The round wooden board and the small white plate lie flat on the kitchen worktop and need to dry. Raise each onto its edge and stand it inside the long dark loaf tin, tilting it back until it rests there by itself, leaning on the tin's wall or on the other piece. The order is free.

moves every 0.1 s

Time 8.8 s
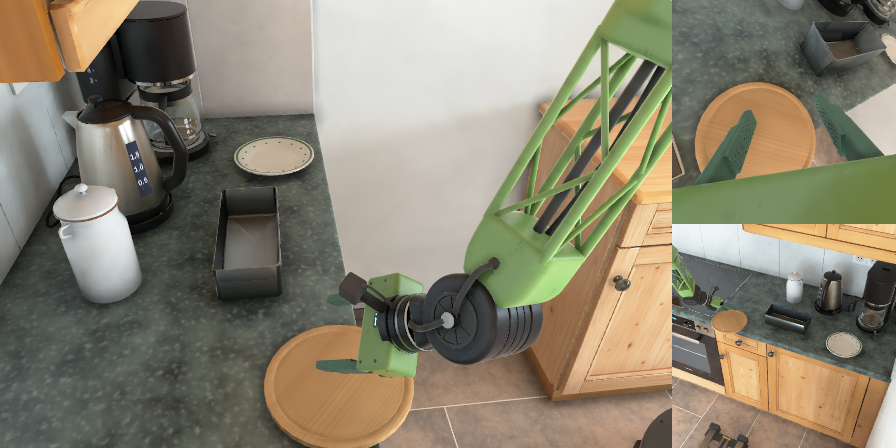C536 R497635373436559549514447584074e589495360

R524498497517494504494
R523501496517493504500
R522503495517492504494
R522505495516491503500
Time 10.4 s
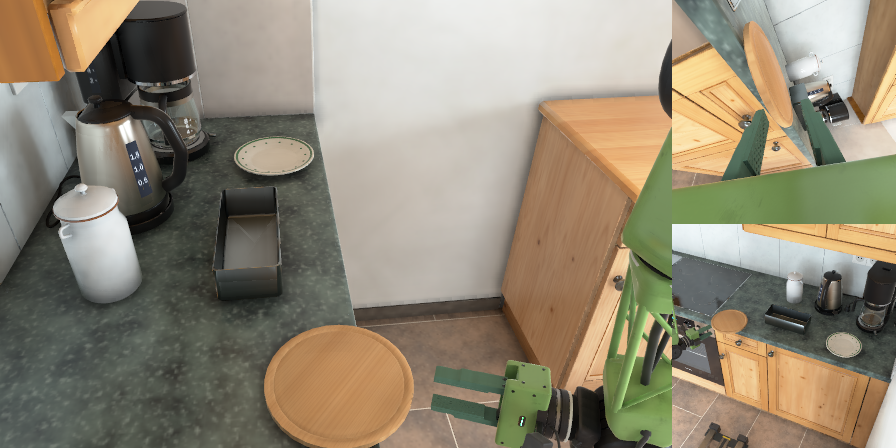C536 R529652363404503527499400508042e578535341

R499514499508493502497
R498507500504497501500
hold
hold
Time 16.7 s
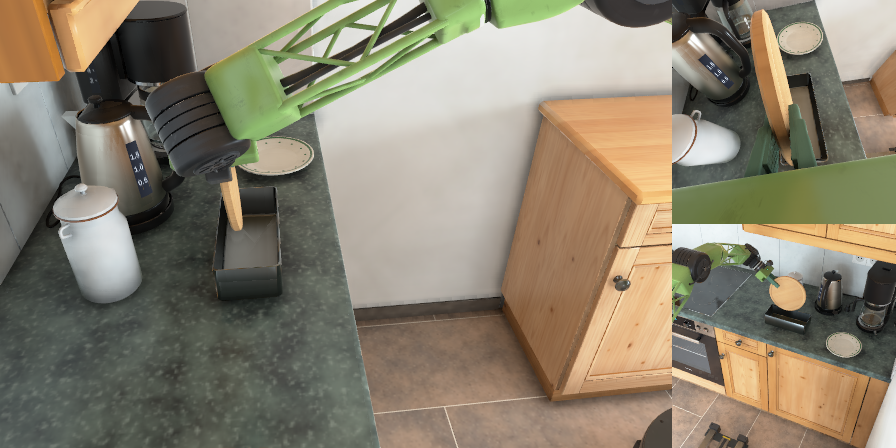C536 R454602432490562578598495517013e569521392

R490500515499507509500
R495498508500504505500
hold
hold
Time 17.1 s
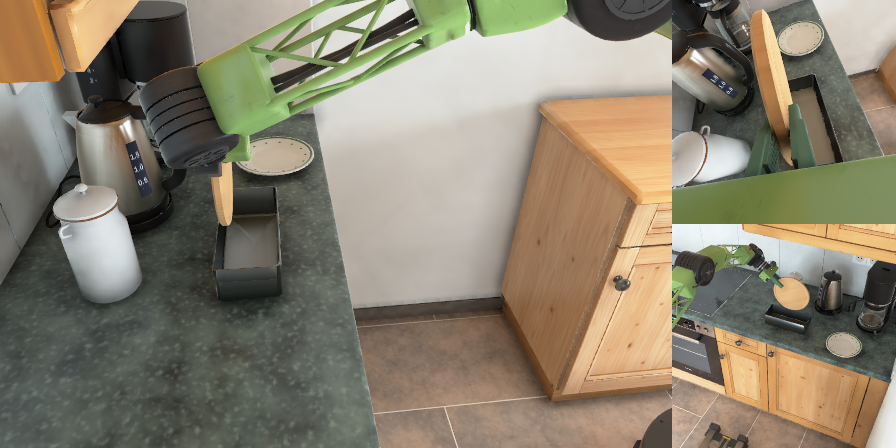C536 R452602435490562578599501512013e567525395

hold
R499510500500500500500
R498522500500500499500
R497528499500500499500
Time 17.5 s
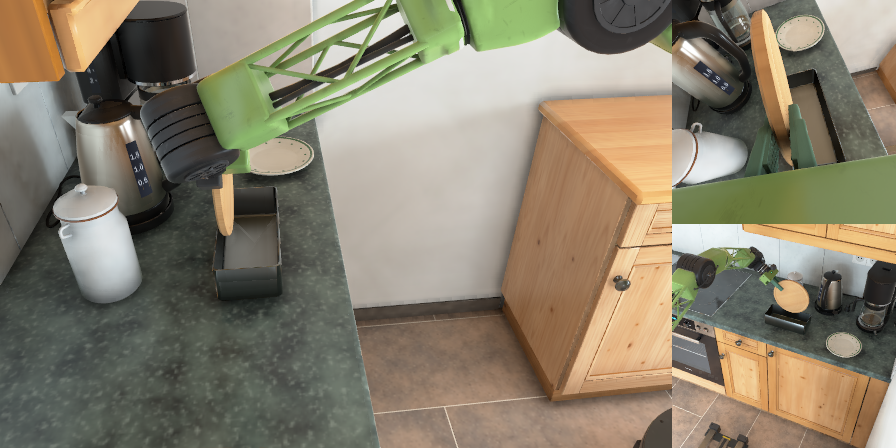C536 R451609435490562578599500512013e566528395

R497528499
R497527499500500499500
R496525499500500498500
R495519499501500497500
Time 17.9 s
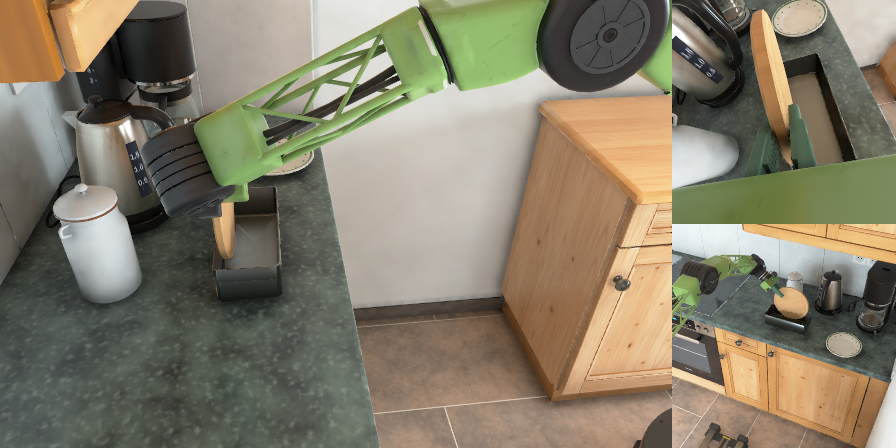C536 R450620434492563577599498512013e563538394

R494513499501500497500
R494509499501500495500
R494504500501499495500
R496502500501499497500
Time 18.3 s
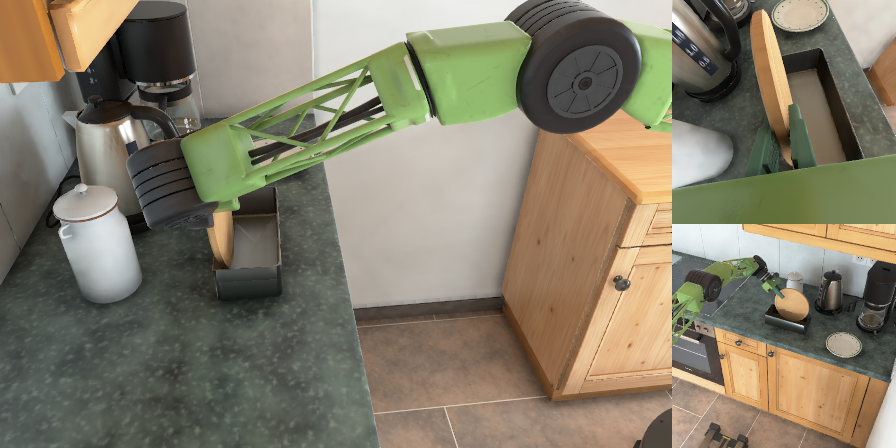C536 R447624434496563577599491512013e560550394

R498500500501500499500
hold
R499501500500500500510
R500501500500500500505
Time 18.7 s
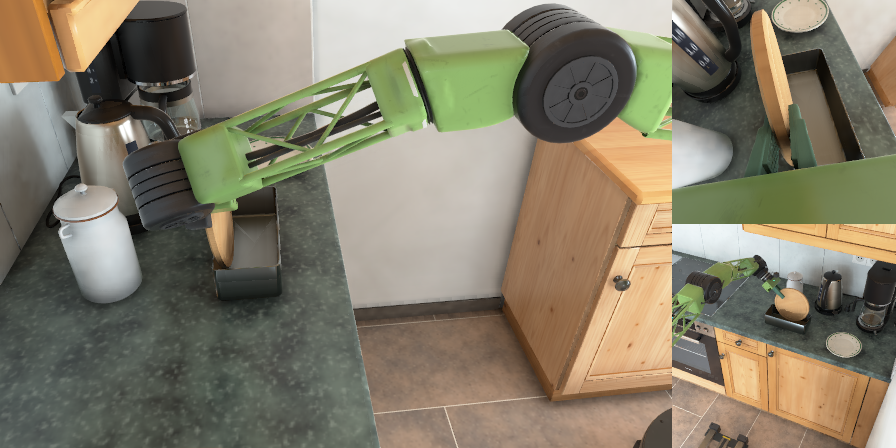C536 R447624434497563578599491512017e560553394

hold
hold
hold
hold
R500500500500500500512
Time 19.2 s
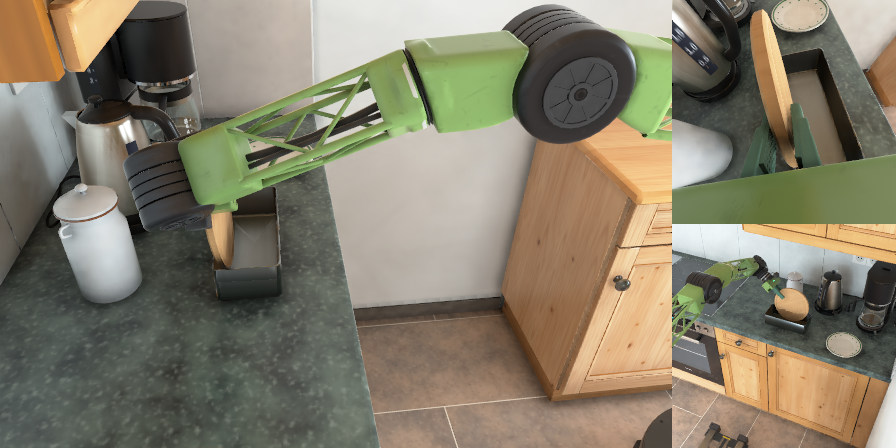C536 R447624434496563578599490512019e560553394

hold
hold
hold
hold
hold
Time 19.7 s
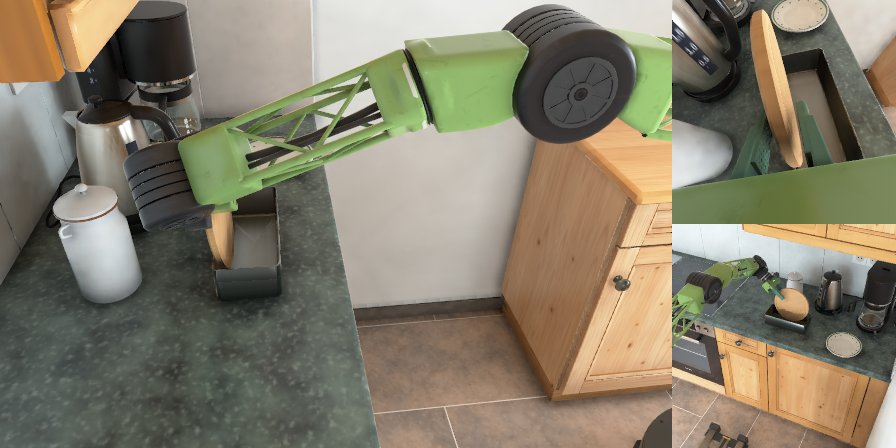C536 R447624434496563578599490512031e560553394

R500491490
R501483479
R502478472
R502478473500500501508
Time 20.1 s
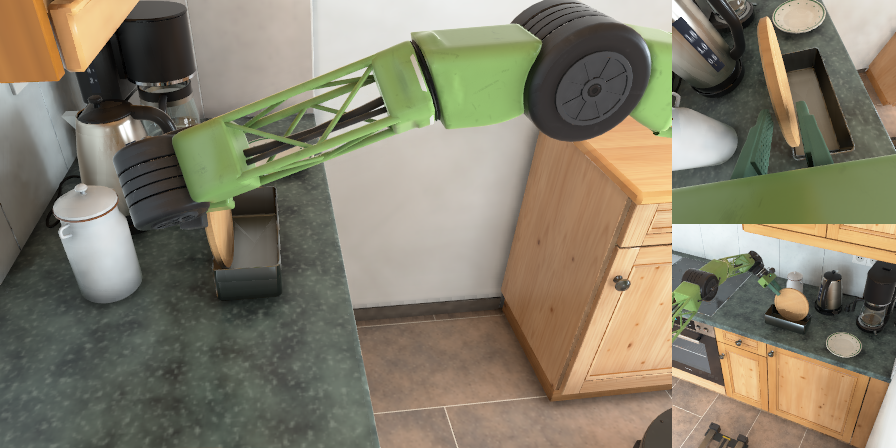C536 R447619427496563578599491512031e561550389

R507480476498503502500
R513482480495506503526
R520490491493509506500
R526499501491511508523
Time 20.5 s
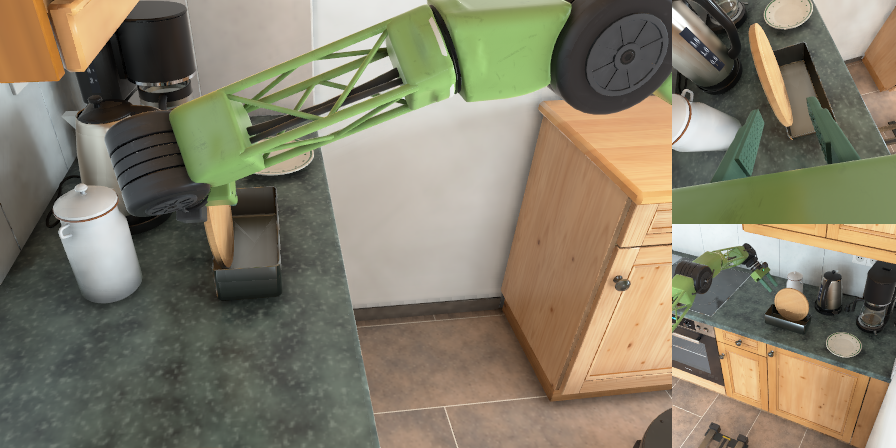C536 R451611418498566575600495507056e564538386

R528501506489512508500
R528502506489513508528
R528503505489513508500
R527502504489512508523
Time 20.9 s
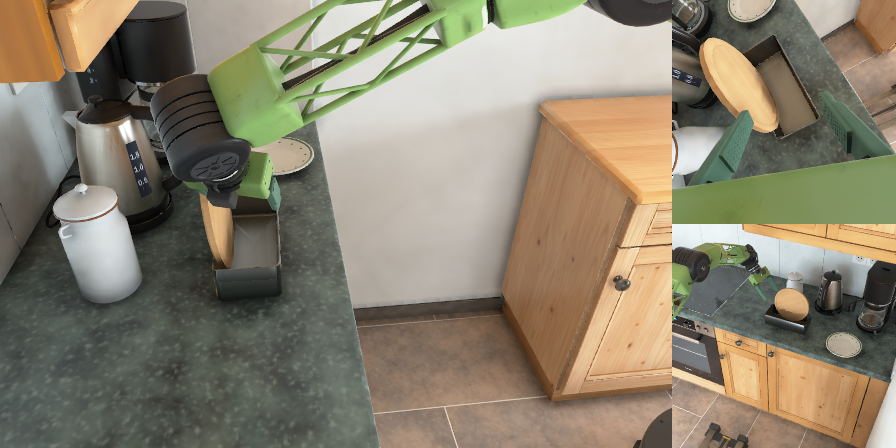C536 R463612420502577564599508488087e570519392

R524501504490511508500
R519501504492509506500
R511500502495505503500
R504500500498502501500
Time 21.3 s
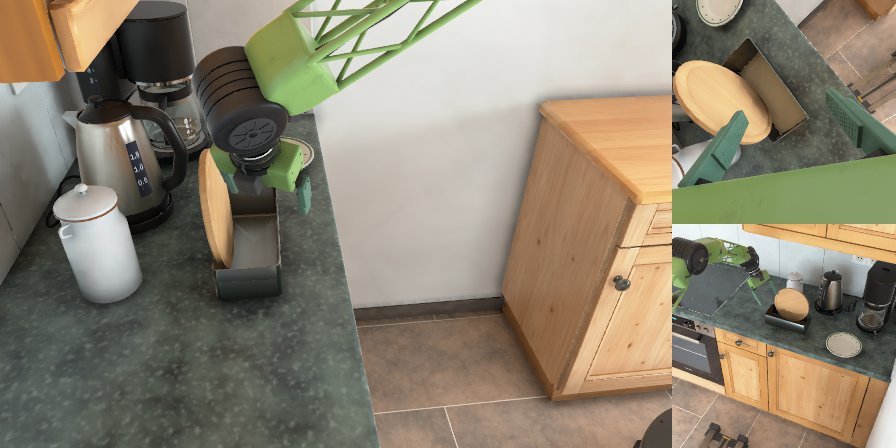C536 R473613422502585553595516472104e575507397

hold
hold
hold
hold
R499501500
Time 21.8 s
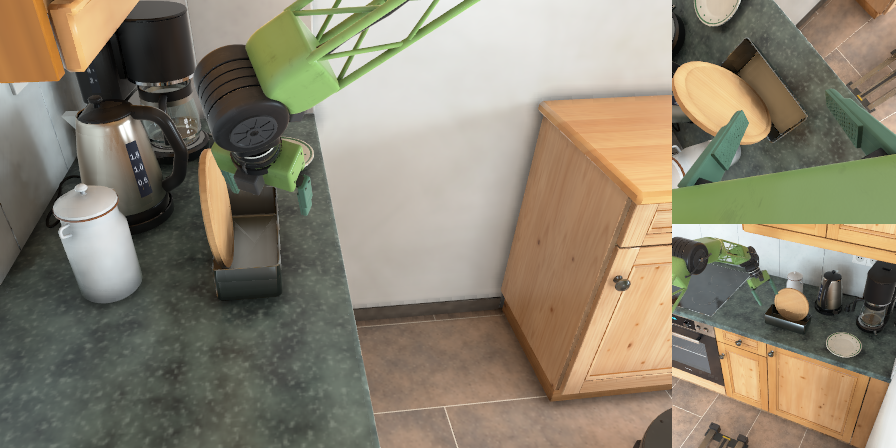C536 R473613422502585553594516471104e575507397

hold
hold
hold
B501500499
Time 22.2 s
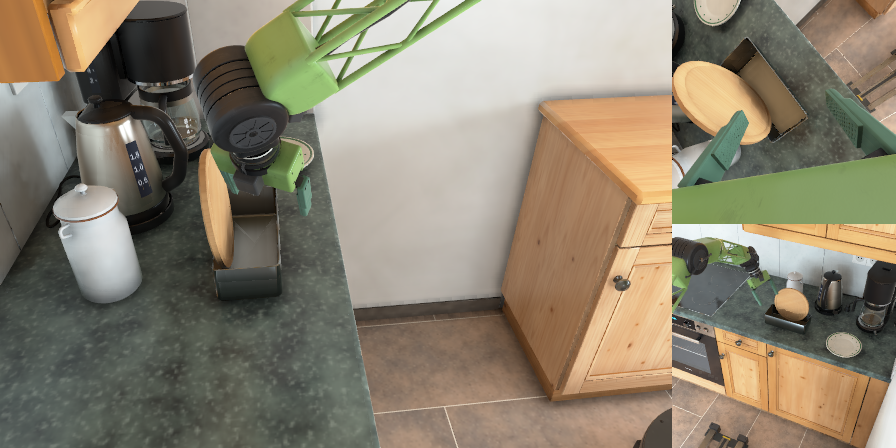C536 R473613422502585553594516471104e575507397

B502500493
B503500481
B504501467
B506501455
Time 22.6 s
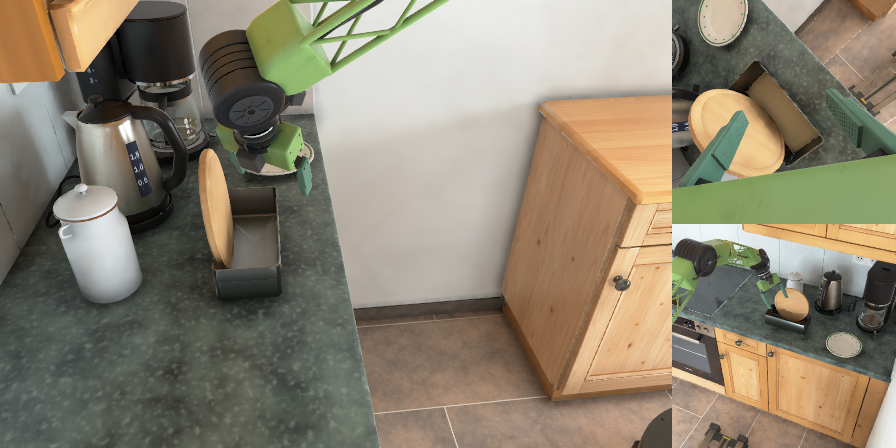C536 R473613441506585552592516464104e573507406

B508500445
B510501437
B511502431
B511502428
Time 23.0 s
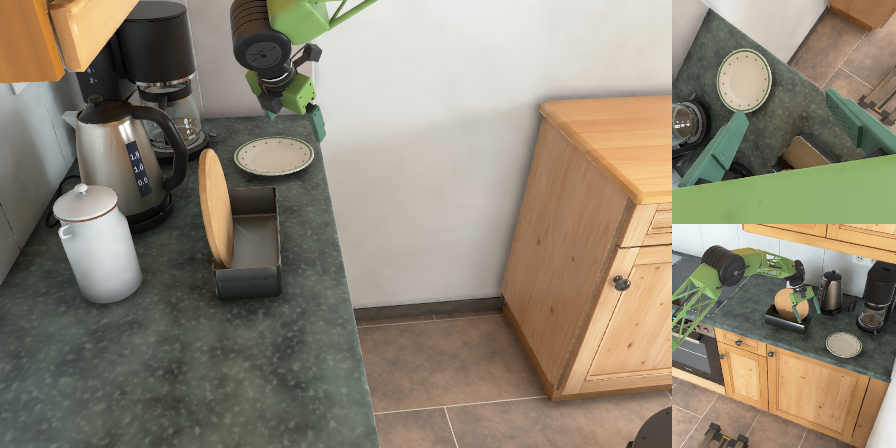C536 R479613486515585551584516449104e571507437

B510502427
B510503429
B509504435
B508503442
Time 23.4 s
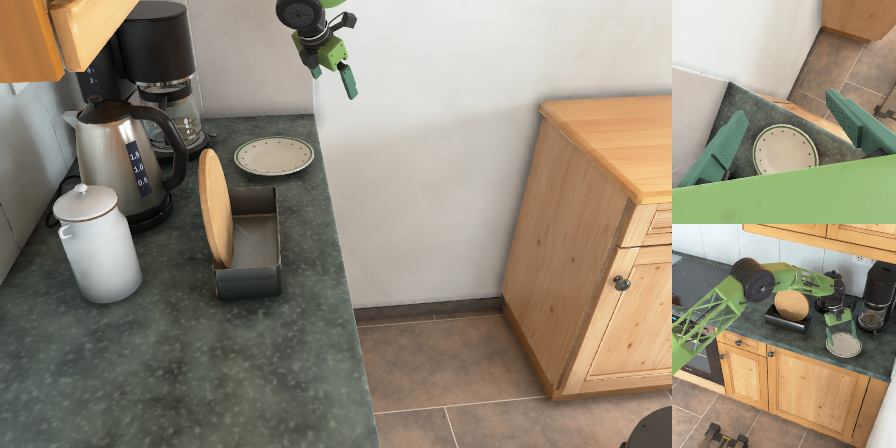C536 R499613546526585545570516430104e577507472

B506503452
B504503463
B503501476
B502501489
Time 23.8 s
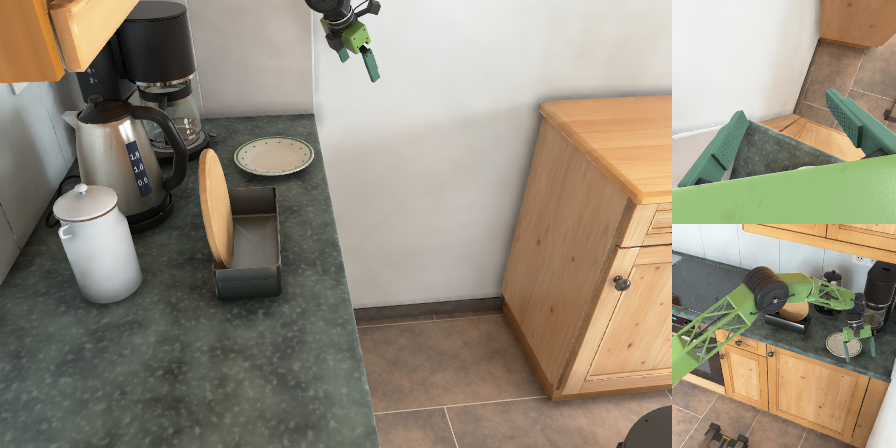C536 R513613569531585542562516423104e583507490

hold
hold
hold
hold
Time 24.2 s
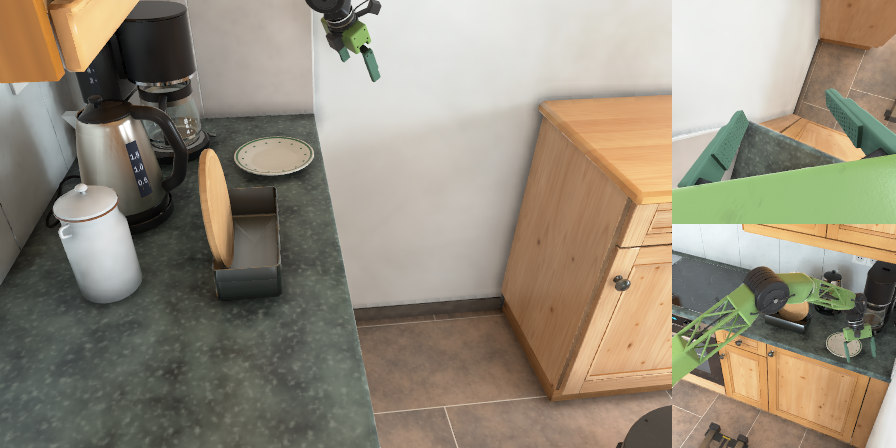C536 R512613568531585543562516423104e583507491

hold
R488506493497501504500
R475511485494503509500
R465516479493504513500
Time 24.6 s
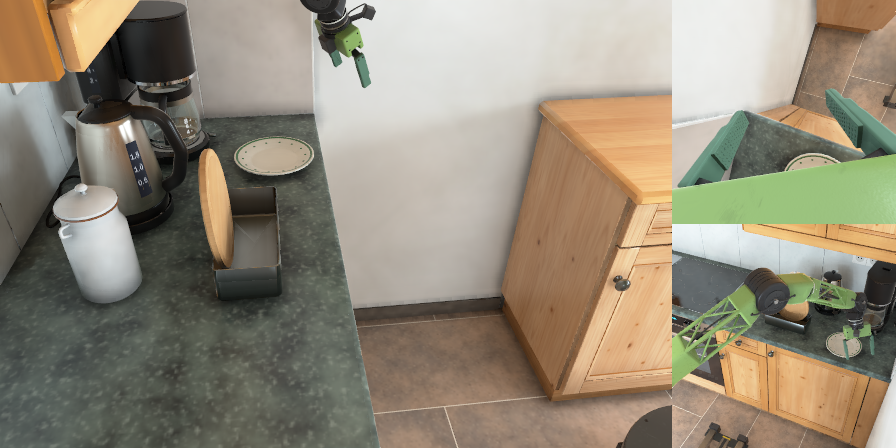C536 R507615565526589538560516421104e582509490

R460518476491504515500
R457519475490505515500
R457518475490506515500
R458517475490506516500
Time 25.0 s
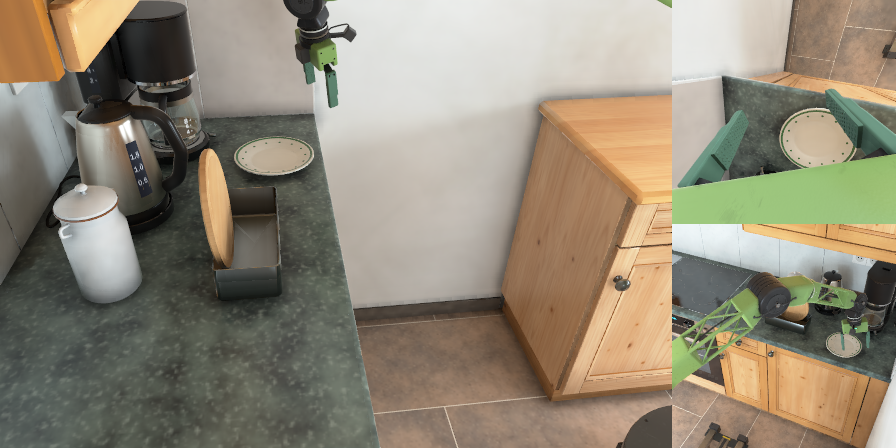C536 R486624552506597522548517414104e577516489

R458517476490506516500
R459517476490507516500
R459516476490507515500
R460514476489507515500
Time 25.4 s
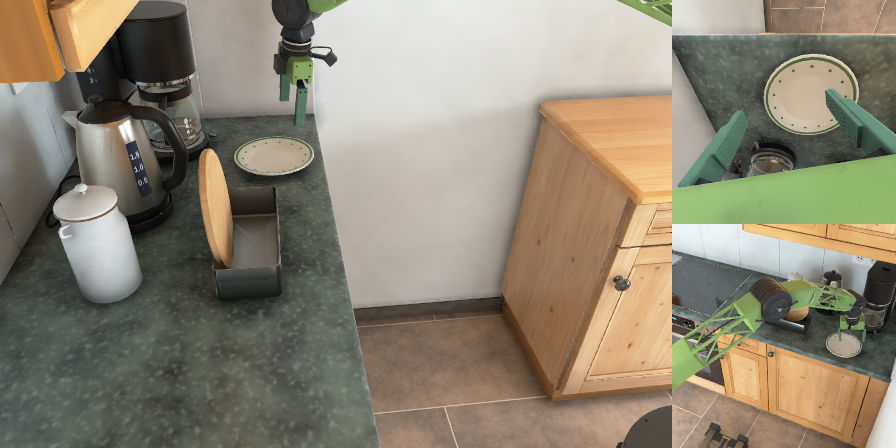C536 R468631542485599508535513407104e574523489

R459514477489508515500
R461515478490509515500
R462513478490509514500
R469511482491507512500
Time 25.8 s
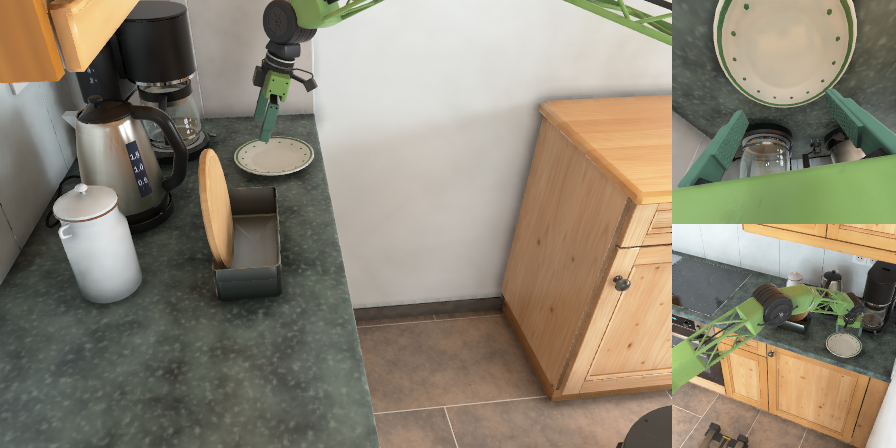C536 R452637532466594496521503402104e570532488

R476509487493505510500
R487504493496503506500
hold
hold
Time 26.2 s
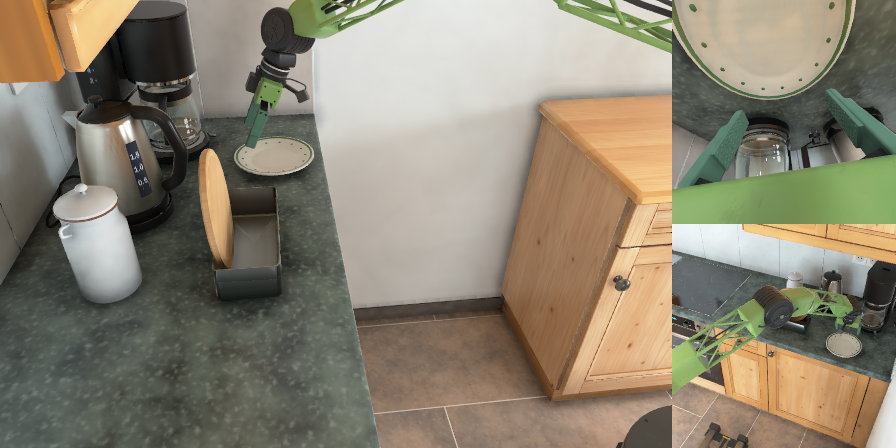C536 R447639529459591493517500401104e568535487

hold
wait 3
R500500499
hold
hold
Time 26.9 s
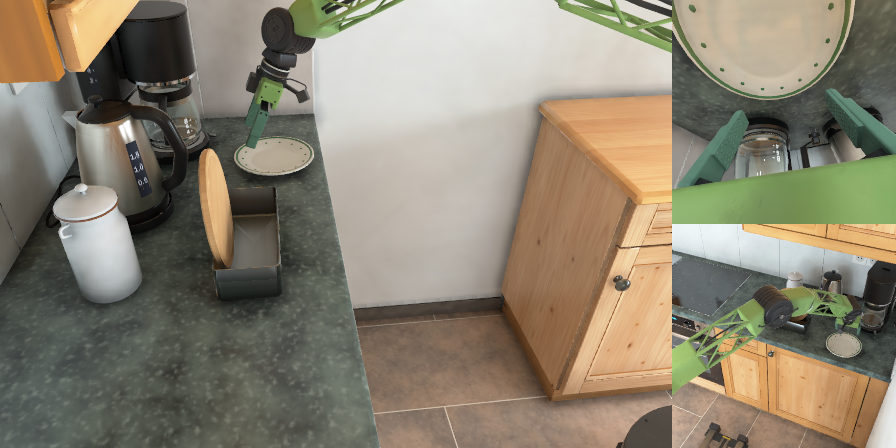C536 R447639529459591493517500401104e569535487

hold
R489504498
R477509496
R470519495
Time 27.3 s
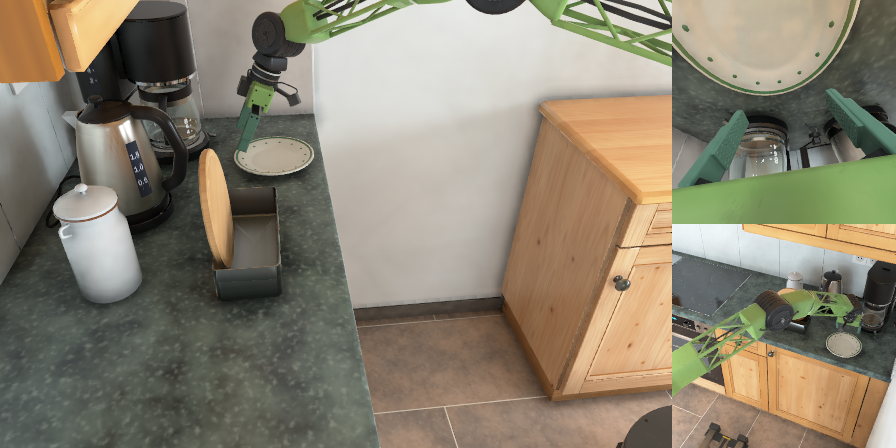C536 R442640528459591493517500401104e566542487

R472523495
R482526497
R494526499
R506517501
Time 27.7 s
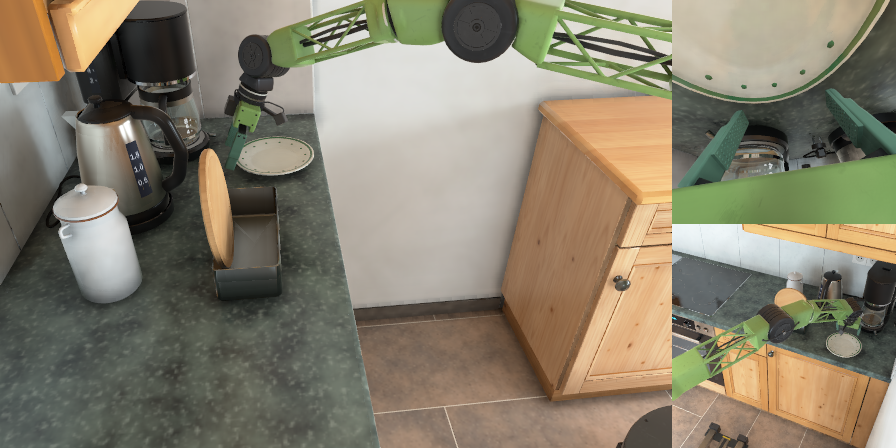C536 R435652527460591493517500401104e561562486

R513510503
R519503504
R524501504
R530499504
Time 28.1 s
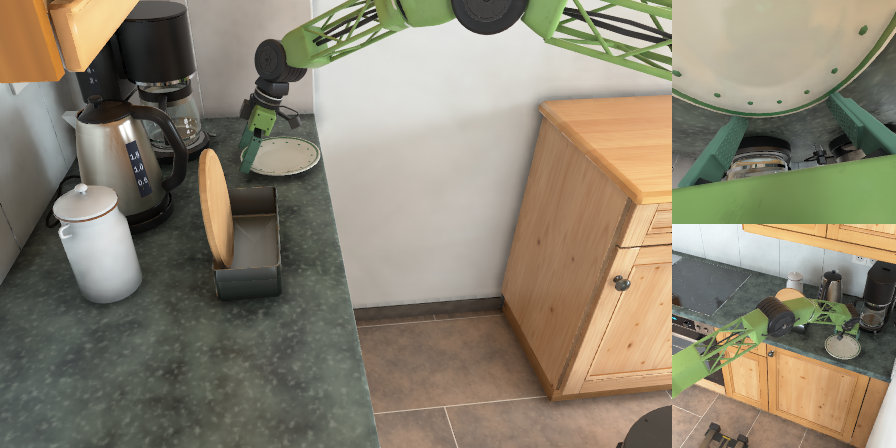C536 R442654528459591493517500401104e564551487

R533499505
R532500505
R527498504
R515487502497502500500
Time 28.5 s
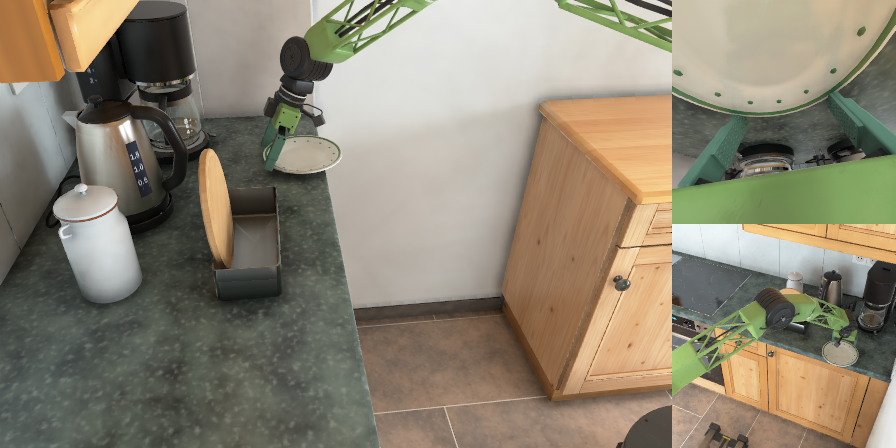C536 R456653530459591493516500401104e570536490

R505473500493504502490
R509471499489506503492
R518474500486507504486
R524479501484508505500
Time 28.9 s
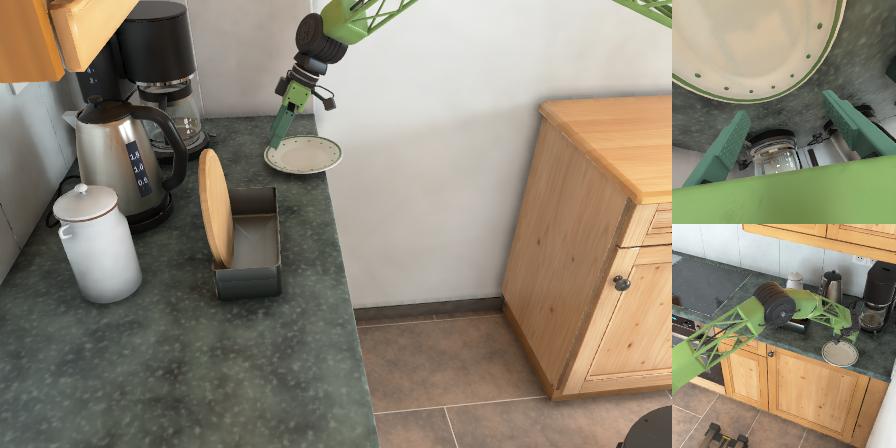C536 R462641530452586482507483402092e576525494

R525482502483508505484
R526486503484508505500
R526488504484509504491
R526491506483509503500
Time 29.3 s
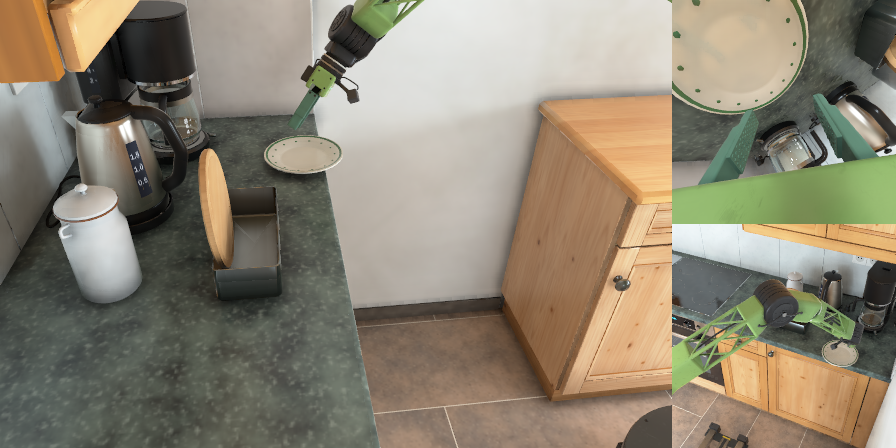C536 R473635532443576469496459409071e584516501

R525495508483508503490
R525500511483508502500
R524503512483508501490
R523507514483508500500
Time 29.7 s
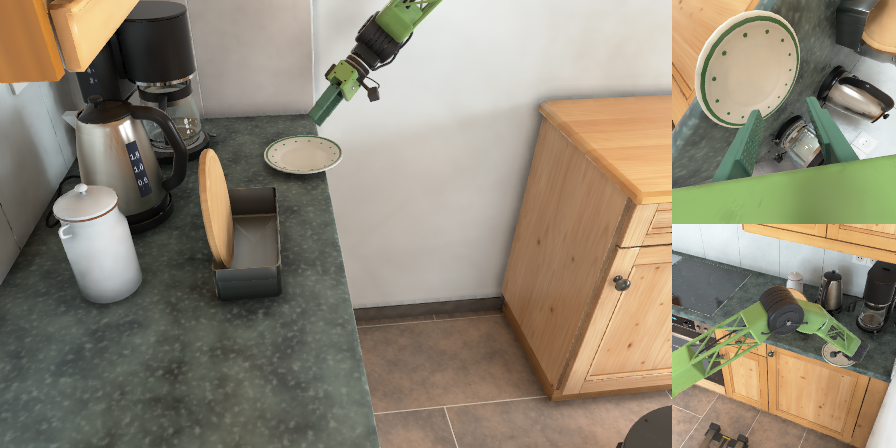C536 R483634536437567459487440421055e591515510

R523509515483508500490
R522511517483508499500
R522512518483508499491
R521514517483507499500
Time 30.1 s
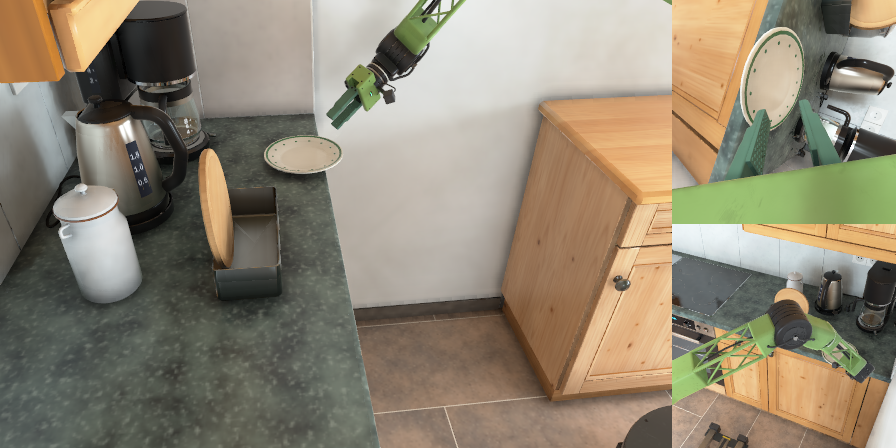C536 R494640544432554451476420445038e597521521

R519515516483507499495
R514517512483508499500
R509520508484508499500
R503519504486506499500
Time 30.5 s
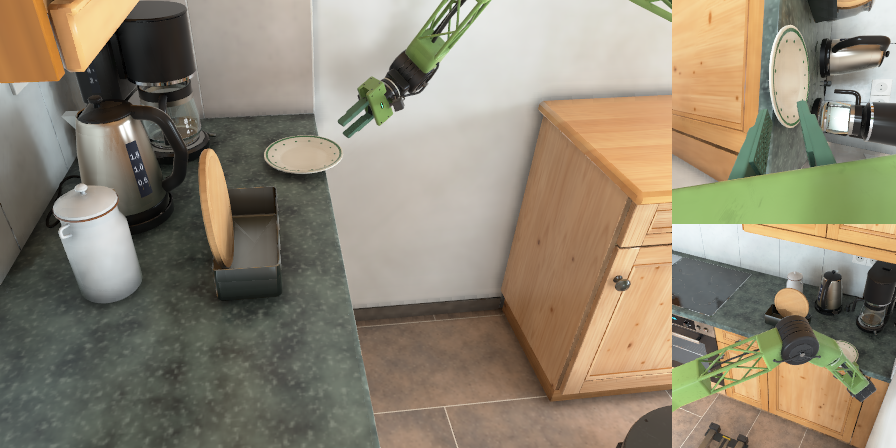C536 R499648549427543447470410469033e600531530

R500516501489505499500
R500508500494503500500
hold
hold
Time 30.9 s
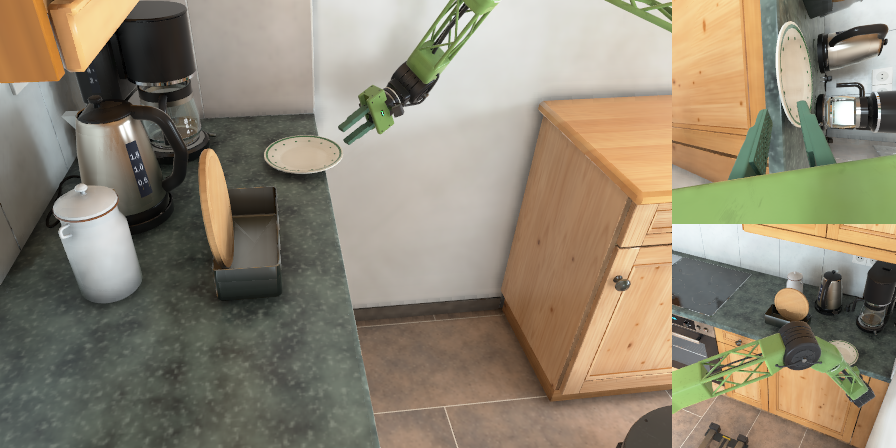C536 R499651549425539446468408477033e599537532

R499500500
R498501499
R494503495
R488506491
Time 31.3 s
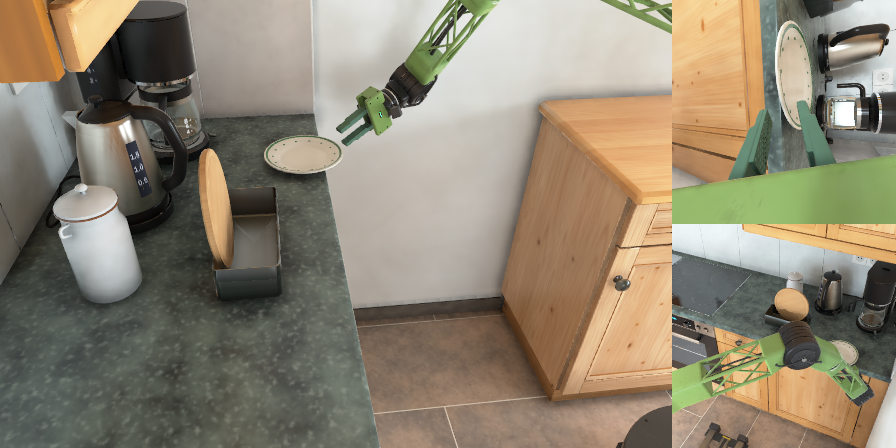C536 R497652548425539446468408477033e598537531

R485508488
R485509487
R485508487
R486507489
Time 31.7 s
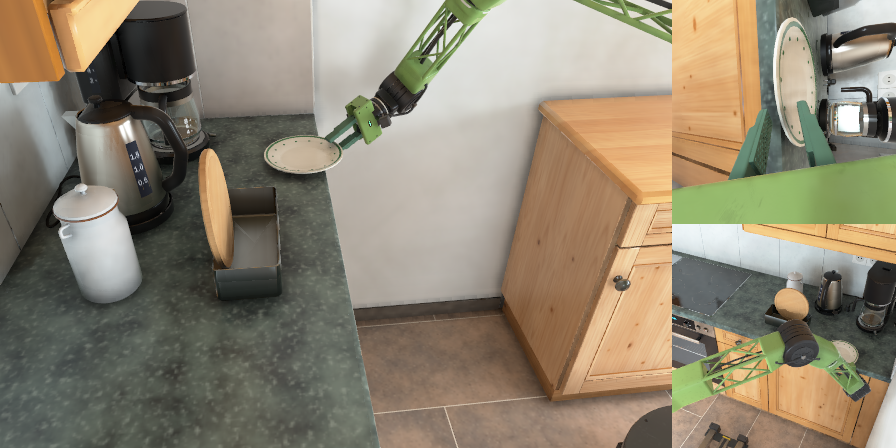C536 R491655542425539446468408477033e594541527

R492504494
hold
hold
R500500500500500500467
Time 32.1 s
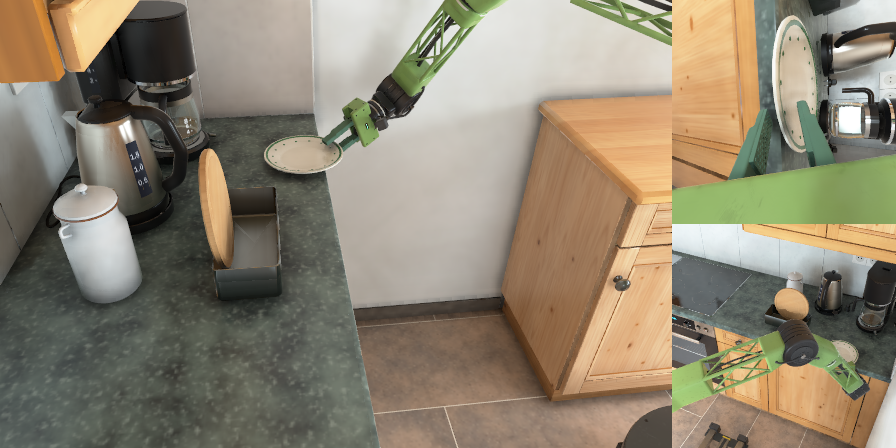C536 R490656541425539446468408477033e592542526

hold
hold
hold
hold
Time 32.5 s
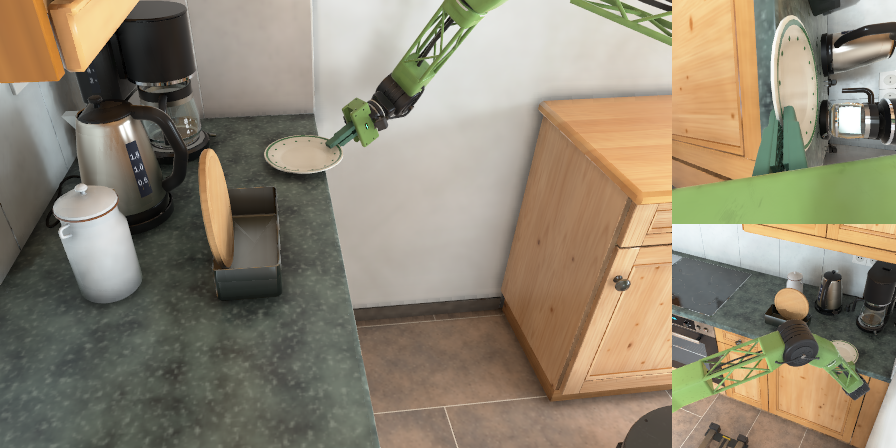C536 R489656541425539446468408477003e592542526

R500500500
hold
hold
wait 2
R499487500504497502500
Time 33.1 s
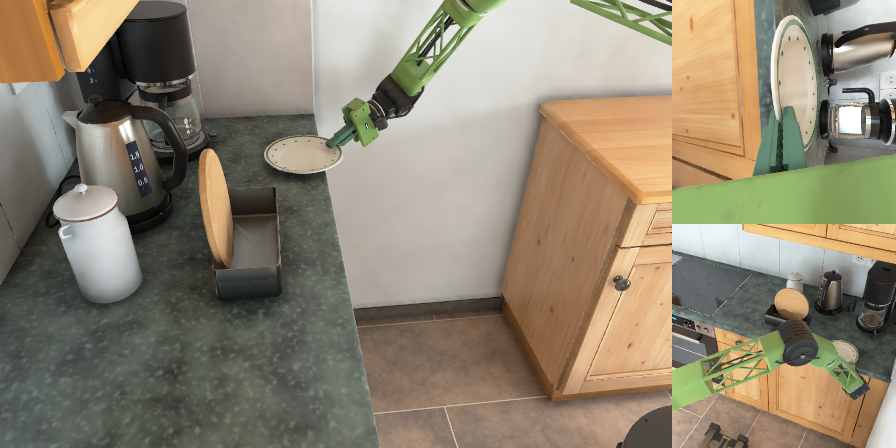C536 R489656541425539446468408477003e592542526

R498473500508494503500
R496466499511492505500
R495469499513490506500
R495472498514489506500
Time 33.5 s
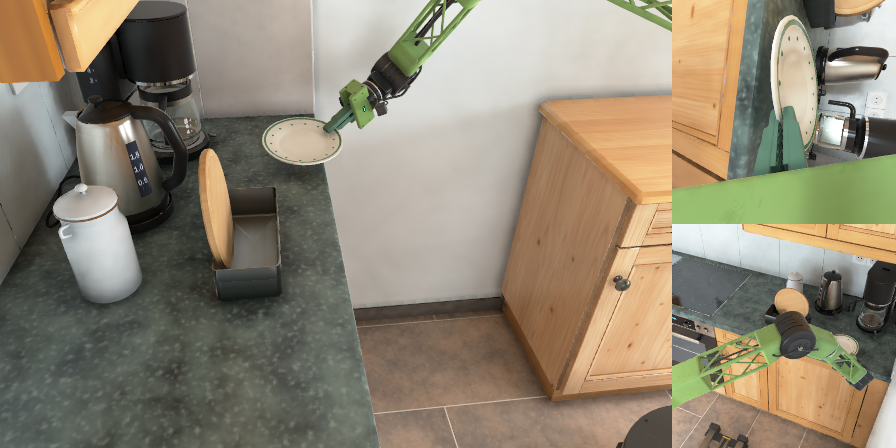C536 R488644541430544444477412458003e593533523

R495473496513489506500
R493475494513488506500
R493478491513488506500
R493477489513488506500
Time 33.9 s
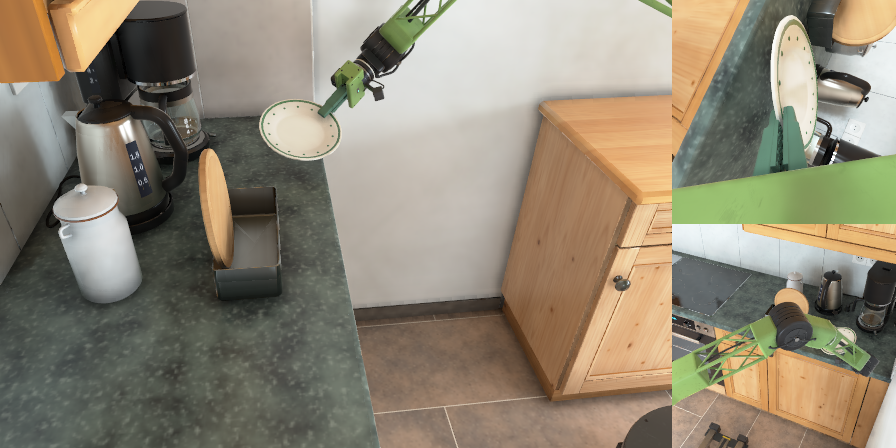C536 R485633538436551442494422437003e593525519

R493477487512488506500
R492479485511488506500
R492480483512487506500
R491480480512487506500
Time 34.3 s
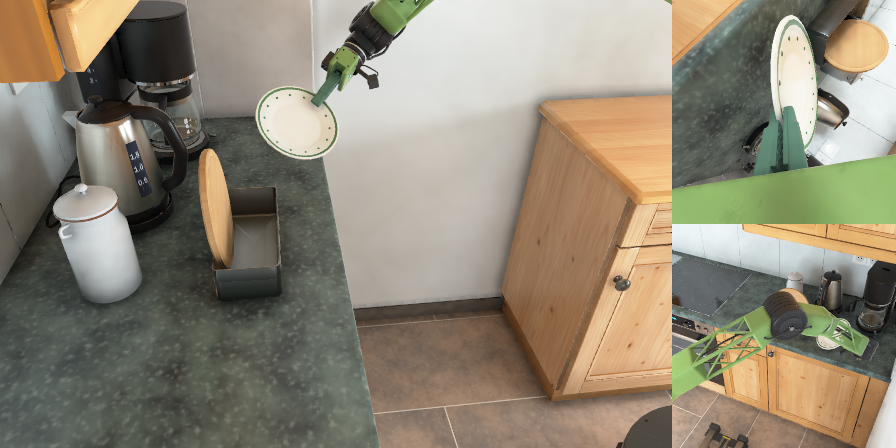C536 R482624531443558441514437424003e591518512

R490481477511487505500
R490482475511487505500
R490482473511486506500
R490483471510486506500
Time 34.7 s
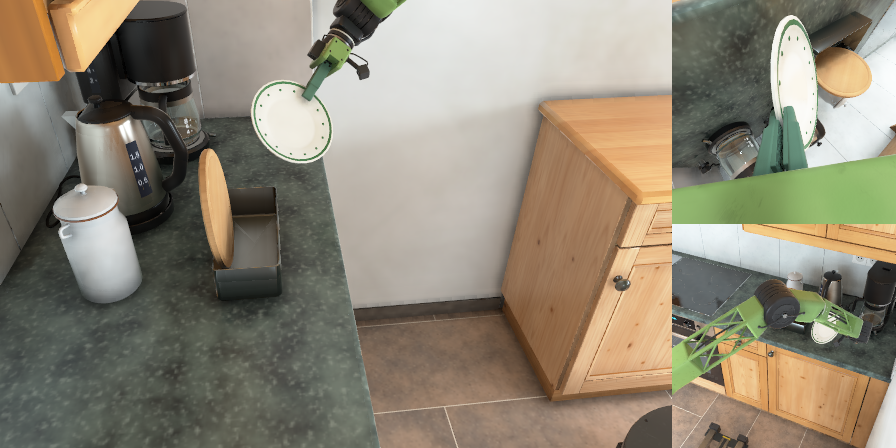C536 R478616520451565442535453419003e588511503

R490484469509486506500
R490485466509485507500
R489487464508485507500
R489487462508485507500
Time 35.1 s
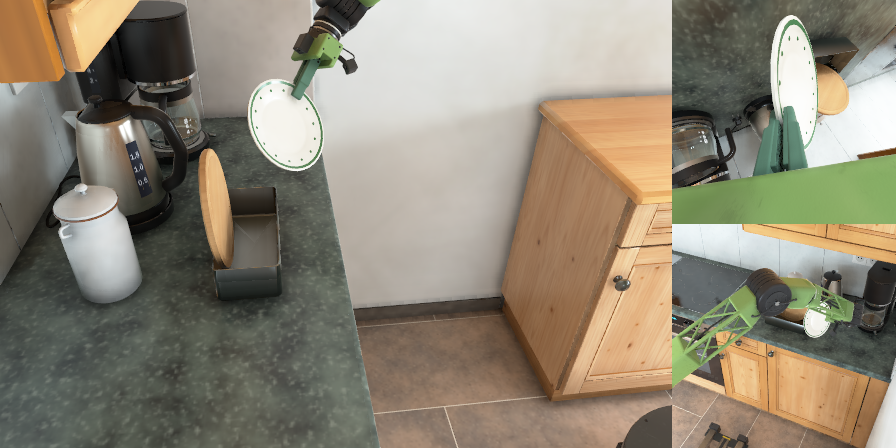C536 R473610506458569441557470424003e585506493

R489488460508485507500
R489489458507485508500
R490490458506485508500
R490491458505485509500
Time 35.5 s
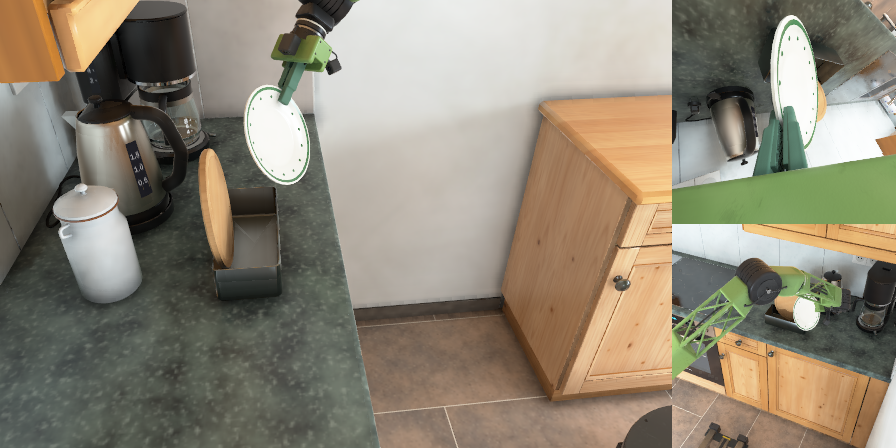C536 R468606487464572441576486437003e581501481

R491491458504485510500
R492494459503485510500
R493494462503485511500
R493495467503486512500
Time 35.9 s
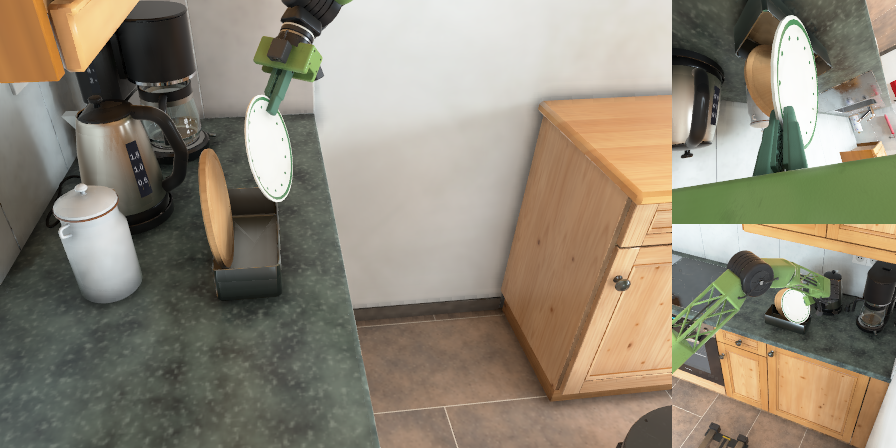C536 R465603469467571438590504456003e578499471

R495495470502486512500
R496496473501487513500
R497497477501488513500
R498497482501489511500
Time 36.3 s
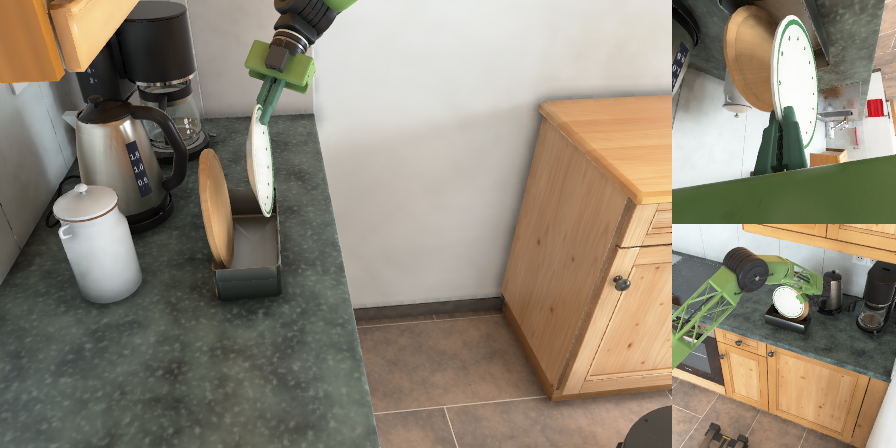C536 R463602457466566433594523475003e577498466

R499497487501491509500
R500498494
hold
R500499500
